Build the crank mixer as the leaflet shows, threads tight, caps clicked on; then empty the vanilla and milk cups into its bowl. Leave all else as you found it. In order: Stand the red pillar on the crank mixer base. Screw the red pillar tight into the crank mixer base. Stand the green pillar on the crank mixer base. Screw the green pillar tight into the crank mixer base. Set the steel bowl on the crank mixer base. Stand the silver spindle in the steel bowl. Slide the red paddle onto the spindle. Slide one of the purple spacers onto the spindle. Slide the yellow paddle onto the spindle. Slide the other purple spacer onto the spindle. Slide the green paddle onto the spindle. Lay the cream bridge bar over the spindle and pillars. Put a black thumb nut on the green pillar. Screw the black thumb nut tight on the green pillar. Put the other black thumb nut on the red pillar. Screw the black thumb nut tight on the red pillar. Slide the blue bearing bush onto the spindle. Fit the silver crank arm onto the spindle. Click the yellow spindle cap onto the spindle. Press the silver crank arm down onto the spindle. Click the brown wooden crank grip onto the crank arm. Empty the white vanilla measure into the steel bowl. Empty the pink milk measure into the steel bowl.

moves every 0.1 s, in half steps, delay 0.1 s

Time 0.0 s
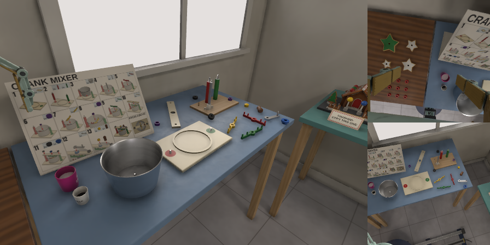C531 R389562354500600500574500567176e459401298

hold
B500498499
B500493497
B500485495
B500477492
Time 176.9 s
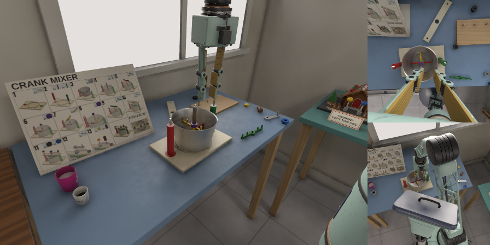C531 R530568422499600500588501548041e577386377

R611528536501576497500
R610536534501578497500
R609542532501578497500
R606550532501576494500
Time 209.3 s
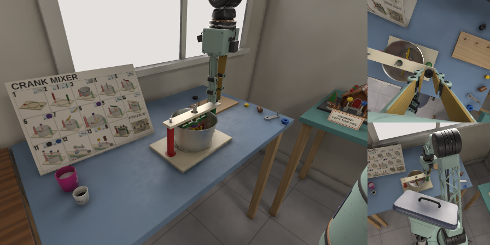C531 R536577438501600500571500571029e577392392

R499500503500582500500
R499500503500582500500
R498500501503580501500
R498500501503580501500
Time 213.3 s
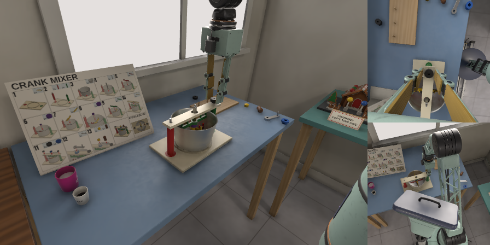C531 R536577438500600500571500429041e577392392

R500500500500418500500
R500500500500420500500
R500500500500420500500
R500500500500420500500
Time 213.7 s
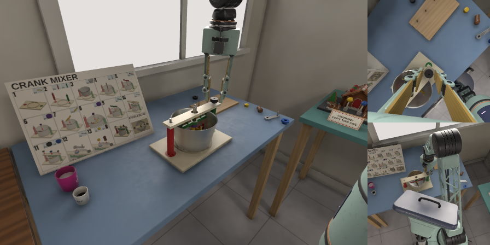C531 R536577438500600500600500490041e577392392

R500500500500420500500
R500500500500418500500
R500500500500426500500
R500500500500448500500
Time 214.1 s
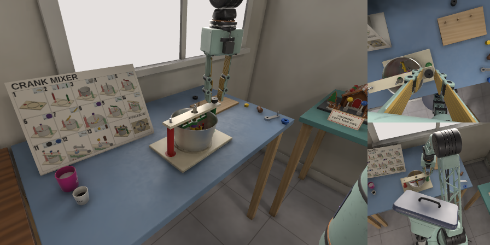C531 R536577438500600500588500547041e577392392

R500500500500466500500
R500500500500474500500
R500500500500474500500
R500500500500474500500
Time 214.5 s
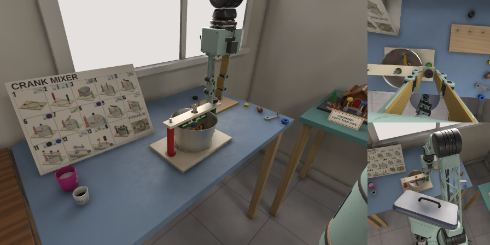C531 R536577438500600500575500567041e577392392

R500500500500474500500
R500500500500472500500
R500500500500458500500
R500500500500438500500
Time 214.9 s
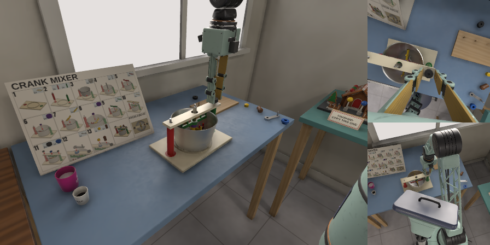C531 R536577438500600500556500583041e577392392

R500500500500424500500
R500500500500420500500
R501500502502418499500
R501500502502418499500
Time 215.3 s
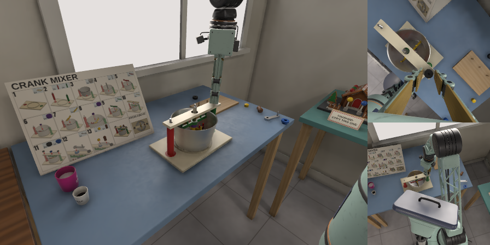C531 R536577438500600500501500600041e577392392

R500500500500420500500
R500500500500420500500
R500500500500420500500
R499500498500418500500
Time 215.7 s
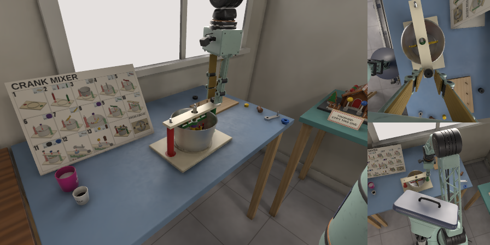C531 R536577438500600500444500583041e577392392

R500500500500418500500
R500500500500420500500
R500500500500420500500
R500502500500432500500
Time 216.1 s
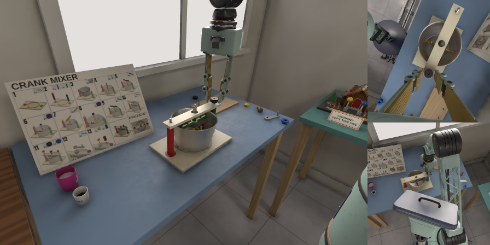C531 R536577438500600500407500536041e577392392

R500500500500454500500
R500500500500470500500
R500500500500474500500
R500500500500474500500
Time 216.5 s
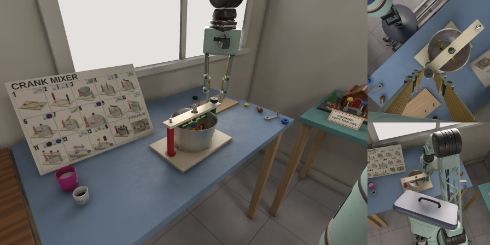C531 R536577438500600500400500508041e577392392

R500500500500474500500
R500500500500472500500
R500500500500470500500
R500500500500454500500
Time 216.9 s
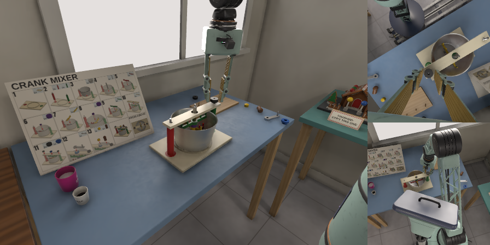C531 R536577438500600500401500486041e577392392

R500500500500432500500
R500500500500434500500
R500500500500462500500
hold
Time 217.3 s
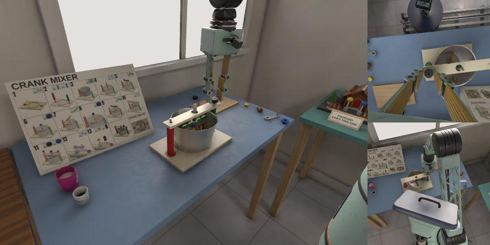C531 R536577438500600500414500449041e577392392

hold
R500500500500502500478
hold
hold
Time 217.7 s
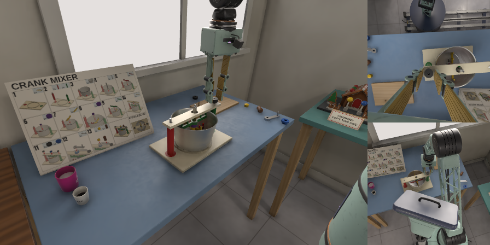C531 R536577438500600500415500448031e577392392

hold
R500500500500512500500
R500500500500544500500
R500500500500570500500
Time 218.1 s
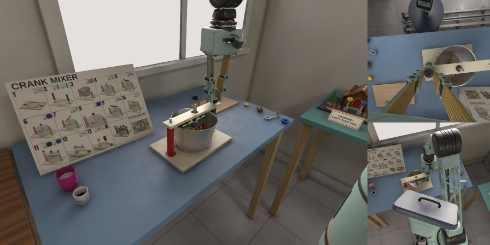C531 R536577438500600500408500461031e577392392

R500500500500564500500
R500500500500544500500
R500500500500530500500
R500500500500528500500
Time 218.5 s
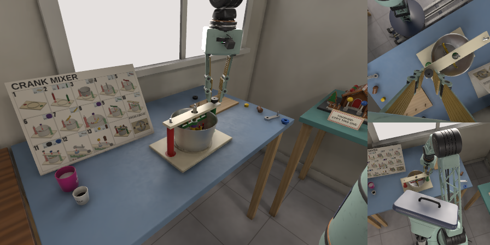C531 R536577438500600500400500497031e577392392

R500500500500528500500
R500500500500526500500
R500500500500526500500
R500500500500530500500
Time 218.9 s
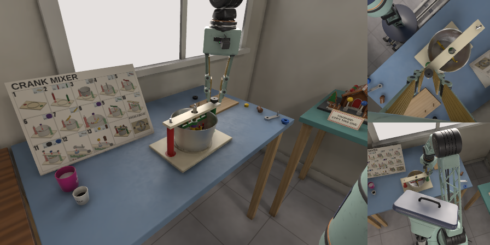C531 R536577438500600500402500517031e577392392

R500500500500550500500
R500500500500570500500
R499500498500580500500
R499500498500580500500
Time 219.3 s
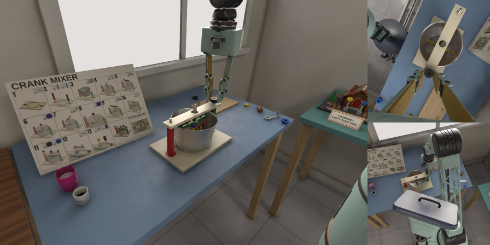C531 R536577438500600500420500560031e577392392

R498500501500580500500
R498500501500562500500
R498500501500542500500
R498500501500530500500
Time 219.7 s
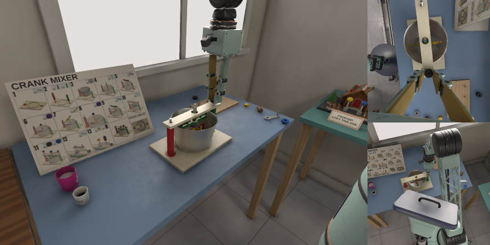C531 R536577438500600500453500588031e577392392

R498500501500526500500
R498500501500526500500
R498500501500526500500
R498500501500526500500
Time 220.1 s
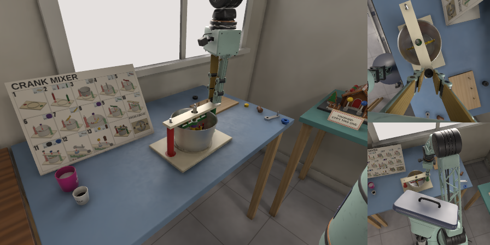C531 R536577438500600500475500597031e577392392

R498500501500532500500
R498500501500552500500
R498500501500572500500
R498500501500580500500
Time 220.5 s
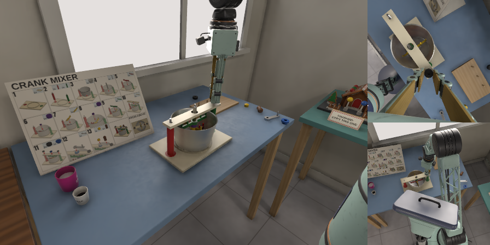C531 R536577438500600500505500600031e577392392

R498500501500580500500
R498500501501580502500
R498500501501582502500
R498500501500580500500
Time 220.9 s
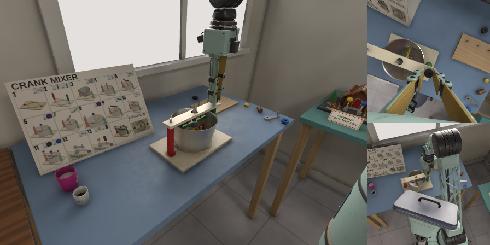C531 R536577438500600500561500579031e577392392

R498500501500572500500
R499500503500552500500
R499500503501534502500
R499500503500528500500
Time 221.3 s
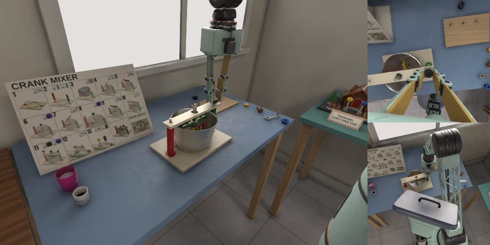C531 R536577438500600500590500544031e577392392

R498500501500528500500
R499500503500528500500
R499500503503526501500
R499500503503526501500
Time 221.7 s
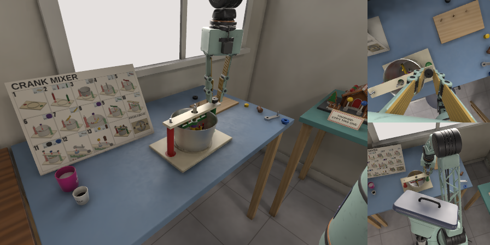C531 R536577438500600500598500522031e577392392

R499500503500540500500
R499500503500562500500
R499500503500578500500
R499500503503582501500
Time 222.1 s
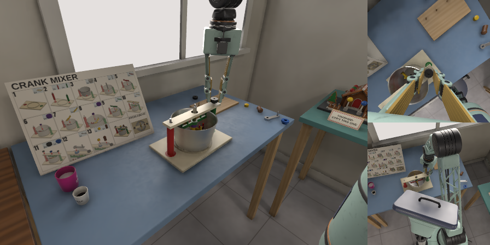C531 R536578438500600499598500479031e577392392

R499500503502582499500
R499500503502580499500
R499500503500580500500
R501500502501580502500
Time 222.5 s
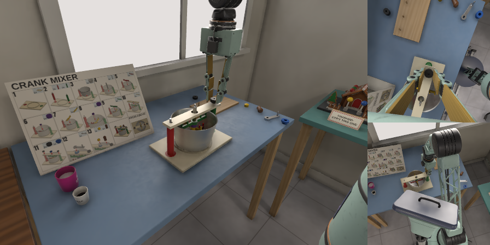C531 R536578438500600500568500427031e577392392

R501500502500582500500
R501500502502582499500
R501500502500580500500
R501500502500580500500
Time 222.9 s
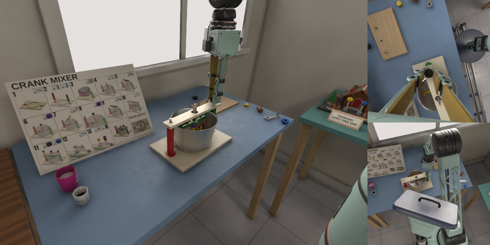C531 R536578438500600500515500401031e577392392

R501500502500582500500
R501500502502568499500
R501500502502544499500
R500500500500530500500
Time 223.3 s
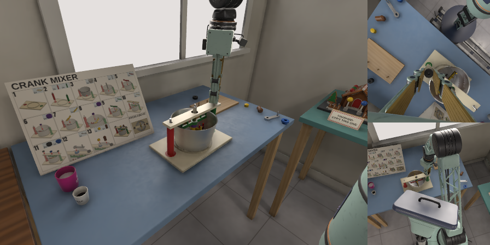C531 R536578438500600500467500406031e577392392

R500500500500528500500
R500500500500528500500
R500500500500526500500
R500500500500526500500
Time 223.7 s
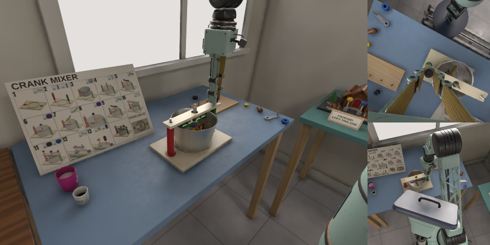C531 R536578438500600500448500415031e577392392

R500500500500526500500
R500500500500518500500
hold
hold
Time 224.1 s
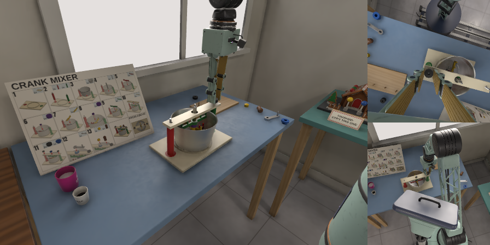C531 R536578438500600500437500422031e577392392

R500500500500500500510
hold
hold
hold
R500500500500496500500
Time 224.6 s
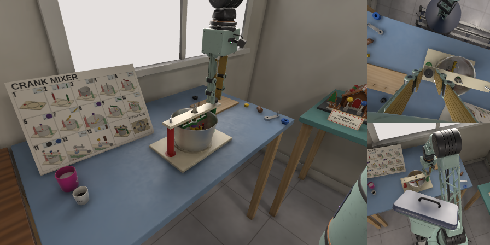C531 R536578438500600500437500422041e577392392

R500500500500468500500
R500500500500438500500
R500500500500422500500
R500500500500418500500
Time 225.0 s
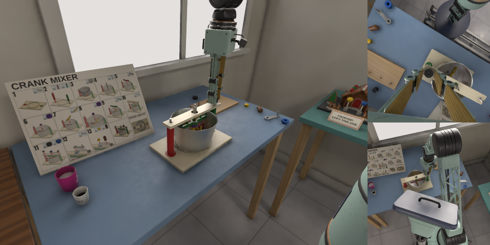C531 R536578438500600500464500407041e577392392

R500500500500418500500
R500500500500420500500
R500500500500420500500
R500500500500420500500
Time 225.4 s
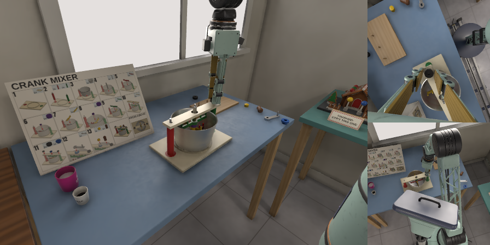C531 R536578438500600500531500405041e577392392

R500500500500418500500
R500500500500418500500
R500500500500418500500
R500500500500420500500
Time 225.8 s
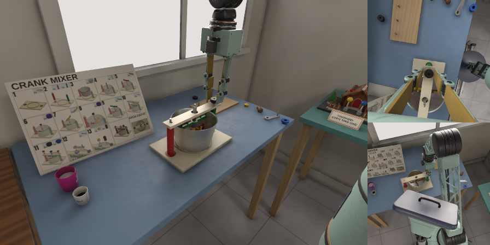C531 R536578438500600500580500440041e577392392

R500500500500420500500
R500500500500420500500
R500500500500418500500
R500500500500418500500
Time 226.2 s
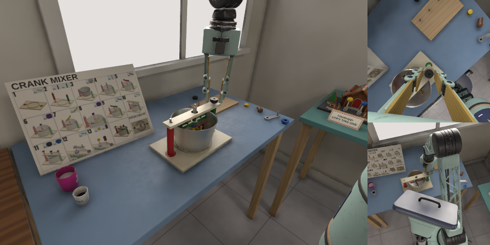C531 R536578438500600500600500496041e577392392

R500500500500418500500
R500500500500420500500
R500500500500420500500
R500500500500420500500
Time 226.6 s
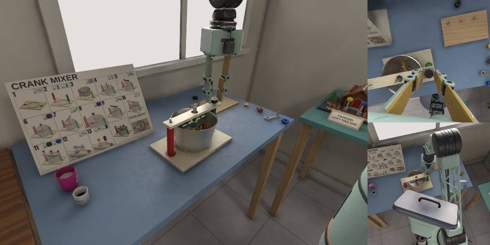C531 R536578438500600500588500548041e577392392

R500500500500420500500
R500500500500418500500
R500500500500418500500
R500500500500420500500
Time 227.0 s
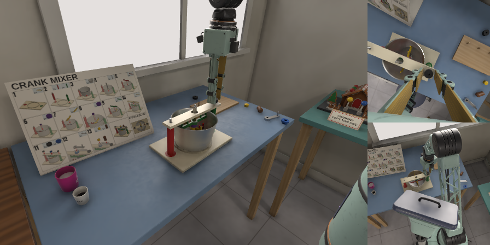C531 R536578438500600500538500593041e577392392

R500500500500420500500
R500500500500418500500
R500500500500418500500
R500500500500420500500
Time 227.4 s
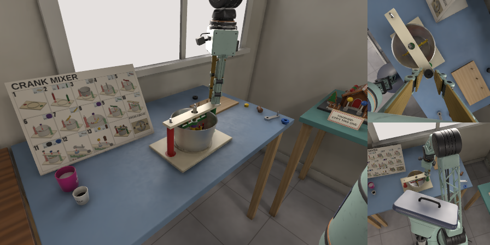C531 R536578438500600500485500599041e577392392

R500500500500420500500
R500500500500418500500
R500500500500418500500
R500500500500420500500
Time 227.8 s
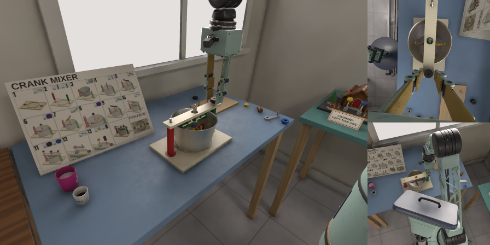C531 R536578438500600500432500573041e577392392

R500500500500420500500
R500500500500418500500
R500500500500420500500
R500500500500418500500
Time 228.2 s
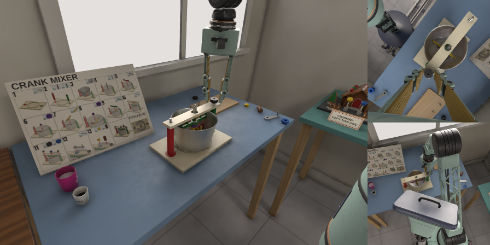C531 R536578438500600500401500514041e577392392

R500500500500418500500
R500500500500418500500
R500500500500424500500
R500500500500450500500
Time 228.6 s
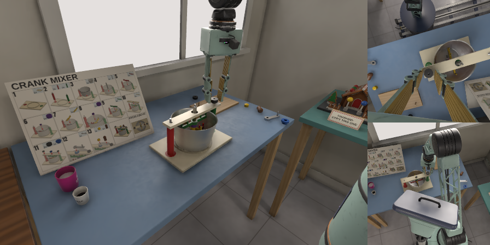C531 R536578438500600500411500455041e577392392

hold
hold
R500500500500502500478
hold
